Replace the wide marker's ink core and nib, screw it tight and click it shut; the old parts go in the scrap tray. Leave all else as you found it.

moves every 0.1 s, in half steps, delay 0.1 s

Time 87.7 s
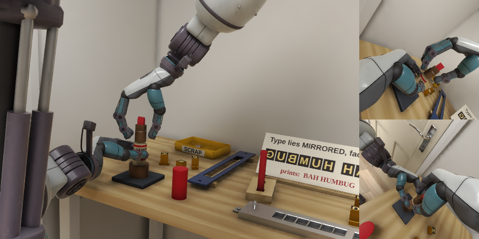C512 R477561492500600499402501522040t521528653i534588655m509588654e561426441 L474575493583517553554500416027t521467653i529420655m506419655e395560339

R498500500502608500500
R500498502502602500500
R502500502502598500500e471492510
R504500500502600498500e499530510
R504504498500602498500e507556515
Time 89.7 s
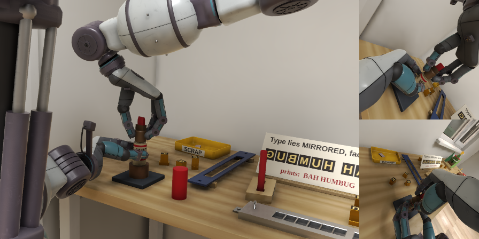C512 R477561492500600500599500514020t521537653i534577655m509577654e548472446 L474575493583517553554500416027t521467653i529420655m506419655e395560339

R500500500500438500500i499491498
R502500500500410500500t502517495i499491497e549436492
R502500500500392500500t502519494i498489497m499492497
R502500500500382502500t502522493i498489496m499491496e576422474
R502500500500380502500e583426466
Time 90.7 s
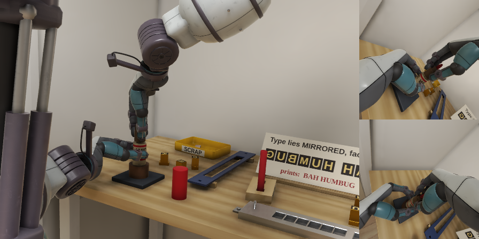C512 R477561492502600500470501596019t521538653i534577654m508577654e574443437 L474575493583517553554500416027t521467653i529420655m506419655e395560339

R498500502500410504500
R498498502498414502500
R498498502498416502500
R498496504498418502500e387430531
R498498502498420502500t502520494i498490497m500492497e424474524
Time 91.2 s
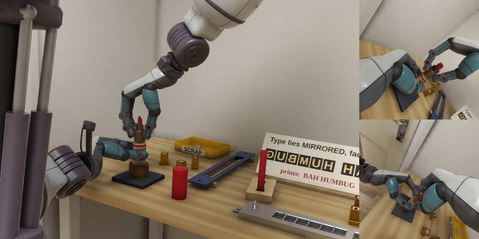C512 R477561492500600501408499540019t521538653i534577654m508577654e555417441 L474575493583517553554500416027t522467653i529420655m506420655e395560339

R502498498498416500500t501509498i499495499m500497499e454510521
R502500496498408500500t500499500i500500499m500500499e480544521
R502498500498410498500i500501500m500501500e499560516
R500502500498428498500e507564513
R500500502498452498500t500501499i500501500m500501500e505550508
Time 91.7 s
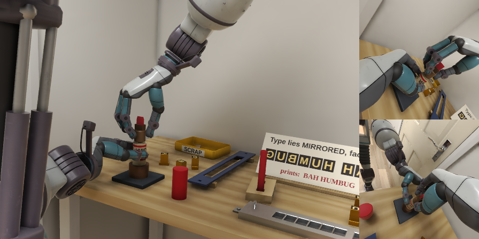C512 R477561492500600501404500472023t521535653i534578654m508577654e550424445 L474575493583517553554500416027t521467653i529420655m506419655e395560338

R500498500498476500500t500499500i500502500m500502500
R500500500498492500500t500495500i500506500m500507500
R500500500t500491500i500509500m500510500
Rt500493500
Rt500497500m501504500
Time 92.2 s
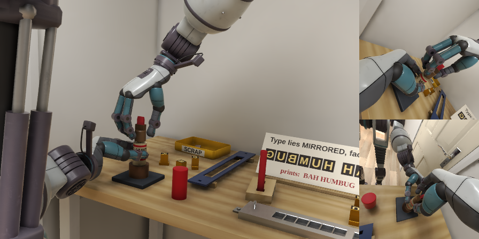C512 R477561492500600500410500457037t521529653i534586654m508586654e551430446 L474575493583517553554500416027t521467653i529420655m506419655e395560339

R500500500500514500500e521502494
R500500500500546500500e552502480
R502500498500578500500
R502498500502602500500
R500498500502614500500
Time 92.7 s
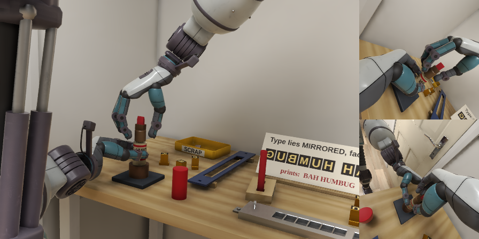C512 R477561492501600499400501494041t521527653i534588654m509588654e558429443 L474575493583517553554500416027t521467653i529420655m506419655e395560339

R498500500502618502500
R500500500502616500500
R502500498502608500500
R502500500502602500500e465486509
R502502500502602500500e483518513
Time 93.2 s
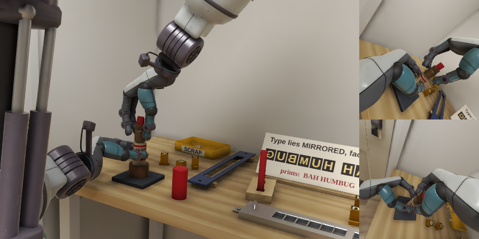C512 R477560492499600499442500582041t521527653i534588654m509588654e554415441 L474575493583517553554500416027t521467653i529420655m506420654e395560339

R502502498500602498500e495546516
R502504498500602498500e503570518
R502502498500600498500e494578522
R500502498500598496500e494596520
R498502498498594496500e491604517
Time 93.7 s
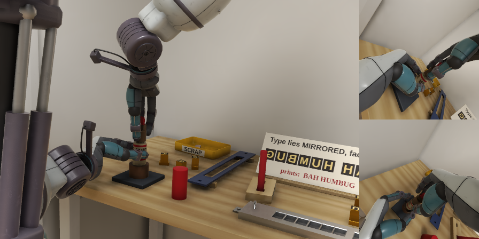C512 R477561492498600500528500596041t521527653i534588654m509588654e553427445 L474575493583517553554500416027t521467653i529420655m506419654e395560339

R500502498498590498500t500501500m500501500e489608515 Li501522492m500510496
R500504498500588498500t500505500i500497500m500497500e483606513
R500504498500586498500t500508500i500493500m500494500e479610508
R500500500500584498500t500510500i500490500m500490500
R498502498498572498500t500506500i500494500m500493500e476588500 Li498520493
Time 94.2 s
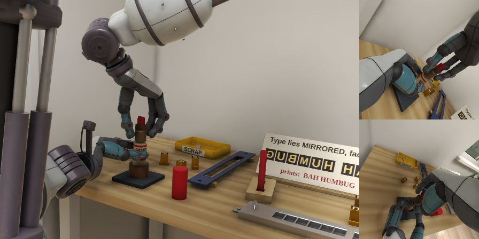C512 R477560492499600500588501547031t521533653i534583654m509584654e551454448 L474575493583517553554500416027t521467653i531421655m505419655e395560339

R498502500498558498500t500503499i500499500m500499500e485594493
R500504500498536498500t501509498i499498499m500499499e493572491
Rt502517494i499494497m499495497
Rt503520494i499492497m499493497
R500500498500498498500t503520494i499489497m499491497
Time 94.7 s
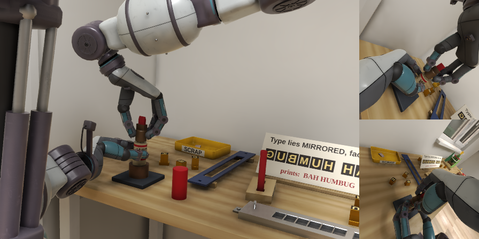C512 R477561492500600500599500513020t521540652i534580654m509580653e548471447 L475575493583517553554500416027t521467653i530420655m505419654e395560339

R500500500500474500500e517500493
R500500500500440500500
R502500500500410500500t502519494e559466485
R502500500500392500500
R502500500500384502500e585436470
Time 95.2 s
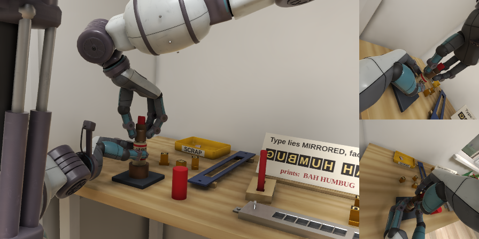C512 R477561492501600499582500557019t522539652i534579654m508579653e554468445 L474575493583517553554500416027t522467653i530420655m505420654e395560339

R502498502502380502500e587428463
R502498500502382502500e585430458
R500500500500384504500e577436458 Li500522492
R500500500500388504500e561436463
R502498500500394504500
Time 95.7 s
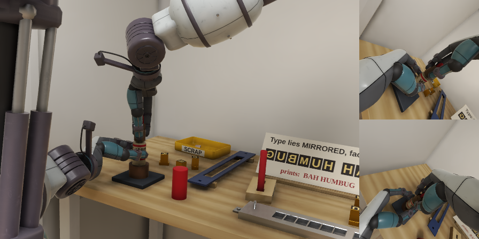C512 R477561492501600500493501600019t521539652i534579654m508578653e573451437 L474575493583517553554500416027t522467653i531420655m505420654e394560339

R500498500500402504500e503416492
R500500502498410504500e469406510
R496498502498416502500
R496498504500426502500
R498498504500442502500
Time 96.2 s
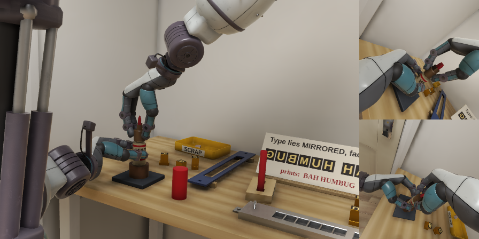C512 R477561492501600501418500558019t521539652i534579654m508578653e565423439 L474575493583517553554500416027t522467653i531420655m505420654e395560339

R500498502498454502500t501519494e408440525
R500498500498458500500e438470517
R500498500498460500500e465492511
R500500500498460500500e479504510
R500498500498448500500t500511497i499494498m500496498e485514511
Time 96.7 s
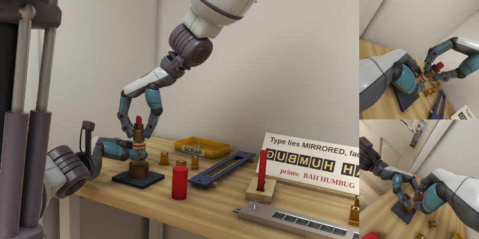C512 R477561492500600500403500523019t521539652i534579654m508578653e551416443 L474575493583517553554500416027t522467653i531420655m505420654e395560339

R496498500498426500500t500501500i500499500m500499500e493538513
R496498500498412500500t500499500i500501500m500501500e501560514
R500500500498422500500e507566513
R502502500498444500500t500501499i500502500m500502500e507556509
R502500500498470498500t500501499i500502500
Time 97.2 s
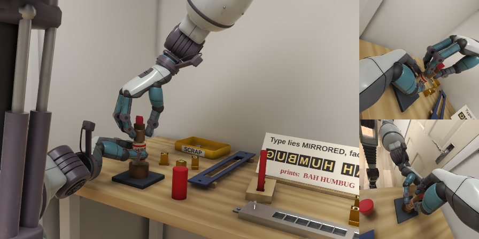C512 R477561492499600500408499462024t522536653i534580654m508580653e552429446 L474575493583517553554500416027t522467653i531420655m505419654e395560339

R500498500500488498500t500497499i500505500m500505500
Rt500492500i500507500m500507500e502506500
Rt499491501m501506501
Rt500494501m501504501
R502500500500506500500t500498501
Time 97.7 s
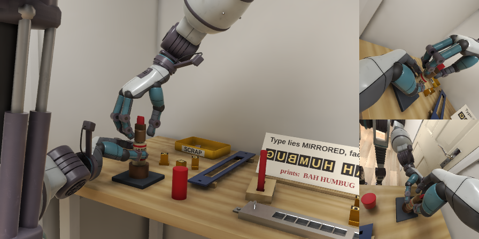C512 R477560492500600500410500457039t521528653i534587654m509587654e552431446 L474575493583517553554500416027t522467653i531420655m505419654e395560339

R500500500500534500500e541506483
R498500500500566500500
R500500498500592502500
R500498498502606502500
R500500498502614500500
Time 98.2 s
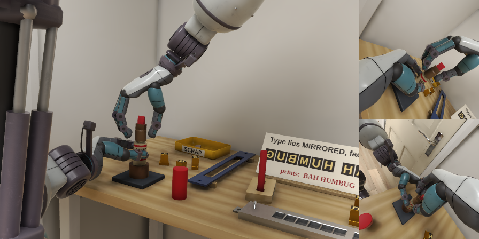C512 R477560492500600499400500506040t521527653i534588654m509588654e559428442 L474575493583517553554500416027t521467653i531420655m505419654e395560339

R500500500502616500500
R500500500502610500500
R502500500502602500500
R502500500502598500500e475500512
R502502498500600498500e495534514
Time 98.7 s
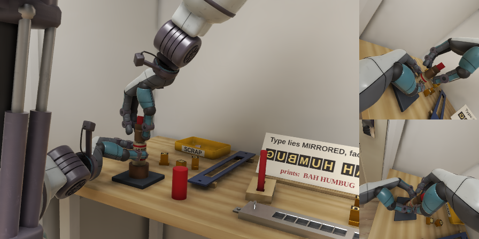C512 R477560493499600500449500586040t521527653i534588654m509588654e553414441 L474575493583517553554500416027t521467653i531420655m505419654e395560339

R502504496500602498500e507562515
R502500498500602498500e495568518
R500502498500600498500e496588520 Lt504470490i498521493
R498504498500596498500e486592523
R500504498500592498500e488604519
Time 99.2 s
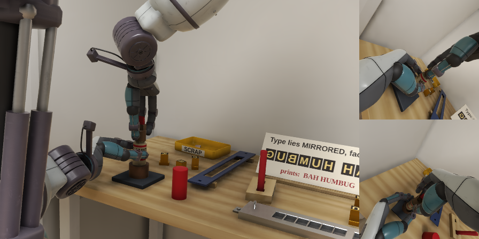C512 R477560492499600500535501594040t521527653i534588654m509588654e553428445 L474575493583517553554500416027t522467653i530420655m505419654e395560339

R500500500500588496500t500503499m500499500e485604515
R500502498498586498500t500507499i500496500m500495500e489622507
R500502498498586498500t500510500i500493500m500492500e480610504
R500504498498582498500t500510500i500490500m500490500e474594504
R498502500500568498500t500502500i500491500m500495500e478588498
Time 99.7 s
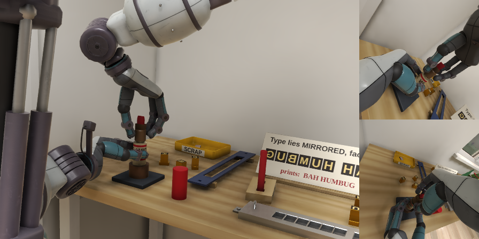C512 R478560492499600500591501541027t521535653i534583654m509582654e551456448 L474575493583517553554500416027t522467653i530420655m505419654e395560339

R498504498498548498500t500496500i500496500m500495500e489588491
R500502498498526498500t501505499i499500500m500498499
Rt502516496i499498499m499495498
Rt503524493i498492497m499491496
R500502498500490500500i498490496m499490495e508510497
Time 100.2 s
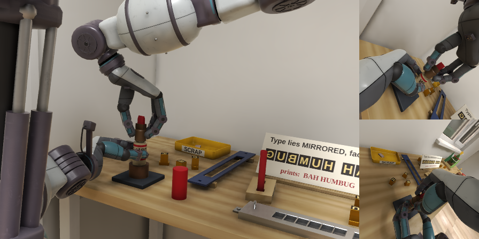C512 R477560492500600500599500513020t521538652i534579654m509578654e548471447 L474575493583517553554500416027t522467653i530420655m505419654e395560339

R500502500500460500500t502521494i498488496m500489495e527496492
R502502500500428500500
R502500500502402500500i499489497e564456481
R502500500500388502500
R502500500500382502500e585434468
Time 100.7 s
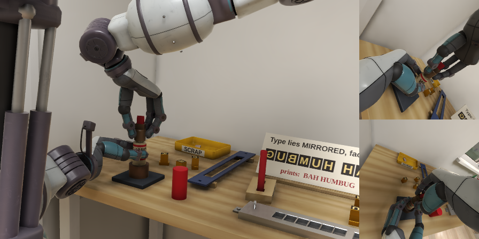C512 R477560492501600500578500563019t522538653i534578654m509577653e555467445 L474575493583517553554500416027t522467653i530420655m505419654e395560339

R502500500500380502500e585426464
R500500500502382502500e581432458
R500500500500386502500e571436459
R500500500500392504500e551434466
R500500500500398504500
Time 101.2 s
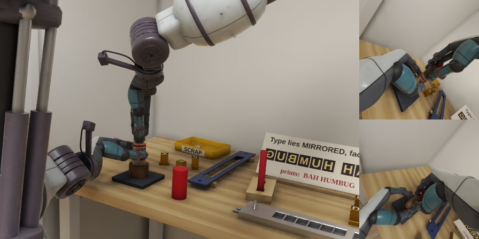C512 R477560492502600499476501597019t521538653i534578654m509577653e576446435 L474575493583517553554500416027t522467653i530420655m505419654e395560339

R500498500500406504500e490410497
R498500502500414504500e444388520
R498498502500420504500t501521493i498490497m499490496
R498498502498426502500
R498498502498432500500e389424534
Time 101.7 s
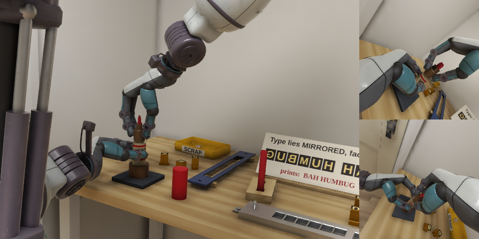C512 R477560492500600501419500559019t521538653i534578654m509577654e567425437 L474575493583517553554500416027t522467653i530420655m505419654e395560338

R498498502498434500500e420462526
R500500498498434500500t501517495i499492498m500492497e452496518
R500498498498424500500t500506498i499497499m500497499e471520518
R500498498498410500500t500499500i500501500m500501500e489548517
R500500498498414500500e501566516
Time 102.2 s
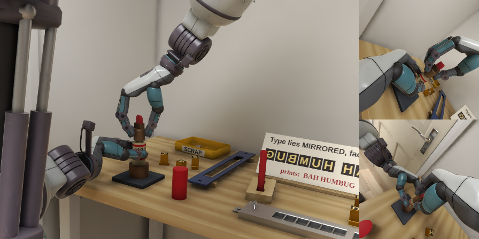C512 R477560492500600501400500499021t520537653i534578654m509577654e550417444 L474575493583517553554500416027t522467653i530420655m505419654e395560339

R502500502498432500500i500501500m500501500e507562511
R502500500498456498500t501500500i500501500m500501500e503546508
R500504498498480498500t500498500i500503500m500503500
Rt501494500i500507500m500508500
Rt501491500i500508500m500509500
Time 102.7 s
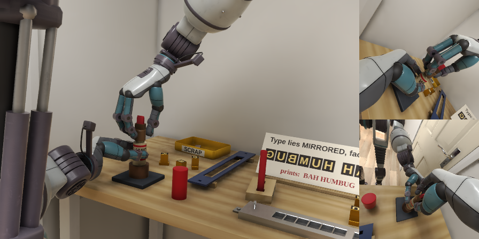C512 R477560492500600500410500457029t520533653i534582654m509582654e551429446 L474575493583517553554500416027t522467653i530420655m505419654e395560339

Rt501494500
hold
R500500500500504500500
R500500500500526500500e537506487 Lt502470490i499522492m501510496
R502500498500552500500t500501500e568512473
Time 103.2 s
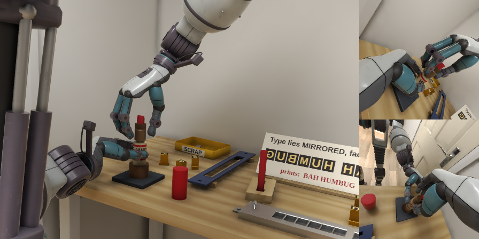C512 R477560492501600500409500460041t521527653i534588654m509588654e551429446 L474575493583517553554500416027t522467653i530420655m505419654e395560339

R504502498500574500500e581508464
R504498500502586500500t500502500m500499500e565486467
R498498500502592502500t500505500i500496500m500496500
R496498500502590502500t500508500i500493500m500492500
R496498500502572502500t500510500i500490500m500490500
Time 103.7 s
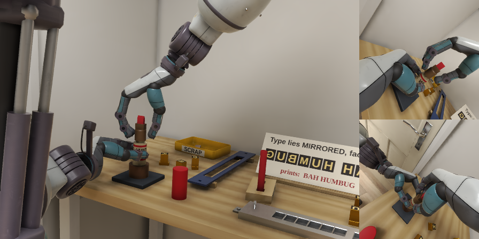C512 R477560492500600499404501529035t521531653i534586654m509586654e564427440 L474575493583517553554500416027t521467653i529420655m505419654e394560339

R500500500502548500500t500503500i500496500m500496500
R502502498502526500500t500497500i500496500m500496500
R504500500i500496500m500501500
hold
Ri500496500
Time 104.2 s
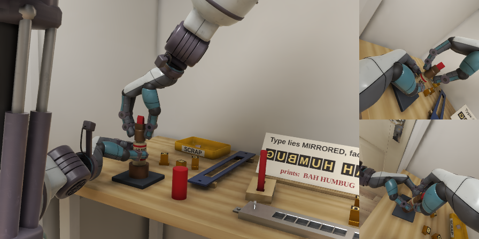C512 R477560492500600500418500557026t521532653i534577654m509580654e557416441 L474575493583517553554500416027t521467653i529420655m505419654e395560339

Rt501508499i499498499m500496499
Rt501517496i498494498m500491497
Rt502524494i498491497m499488496
R500500500500496500500t501515496i499493497m499493497
R500500500500474500500t501513497i499493498
